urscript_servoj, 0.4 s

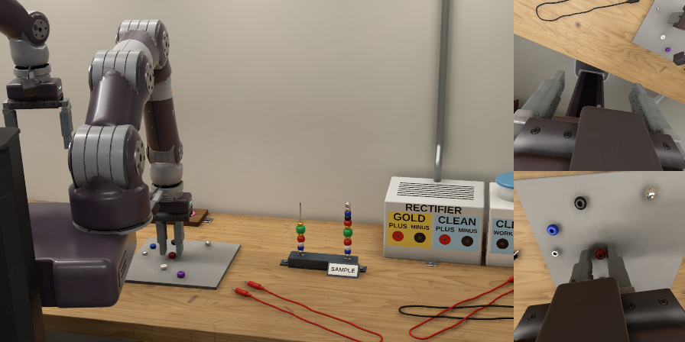R joints 6 51 18 94 1 17 -1, 458 -227 32, 0 0 -100, -9 -100 0, 25. L joints -34 5 19 103 0 54 34, 350 -3 316, 0 0 -100, 0 -100 0, 94. Torso joints 817. Base. Camera -1230 -461 823, 94 2 -34, 1 -100 -3
servoj([0.0971, 0.8890, 0.3172, 1.6324, 0.0103, 0.2988, -0.0154]) # right
rq_move(187) # right
servoj([-0.5855, 0.0803, 0.3236, 1.7931, -0.0009, 0.9453, 0.5859]) # left
rq_move(0) # left
set_torso([0.817])
set_base([0.000, 0.000, 0.0000])

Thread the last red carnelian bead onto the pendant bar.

servoj([0.0978, 0.9163, 0.3240, 1.6142, 0.0110, 0.2809, -0.0171]) # right
servoj([-0.5859, 0.0794, 0.3237, 1.7941, -0.0009, 0.9451, 0.5864]) # left
set_base([0.000, 0.000, 0.0001])
